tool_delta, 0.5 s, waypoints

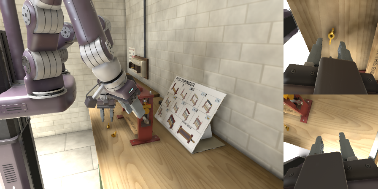R -23 222 528, 38 84 40, 71 1 -70, 40. L -198 439 924, 0 100 0, 100 0 0, 40. Base. Camera 499, 0 30 95, 100 1 0

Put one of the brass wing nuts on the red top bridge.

R500500500 L505501541
